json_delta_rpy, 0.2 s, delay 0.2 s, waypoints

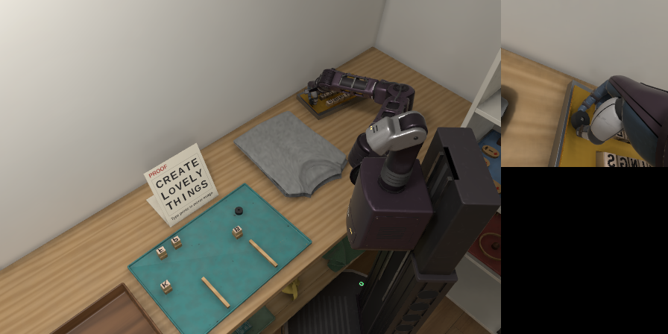R 171 -680 44, 0 0 -100, 26 -97 0, 9, tips 3 23 103, 15 51 105, 5 37 55, -8 33 50, -18 33 45. Base. Camera 384 696 1246, 1 -65 -76, -100 -3 1

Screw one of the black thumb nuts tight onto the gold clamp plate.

{"arm": {"position": {"x": -1.4, "y": -0.2, "z": 0.0}, "rotation": {"roll": 0.0, "pitch": 0.4, "yaw": -8.1}, "grip": 0.00, "thumb": {"thumb_x": 20.4, "thumb_y": 39.9, "thumb_z": -20.9}, "index": {"index_x": 6.6, "index_y": -35.1, "index_z": -22.4}, "middle": {"middle_x": 0.0, "middle_y": 1.0, "middle_z": -1.6}, "ring": {"ring_x": 0.0, "ring_y": 1.0, "ring_z": -1.7}, "little": {"little_x": 0.0, "little_y": 1.0, "little_z": -1.7}}, "base": {"forward": -0.2, "left": 0.0, "turn_left": 0.0}}
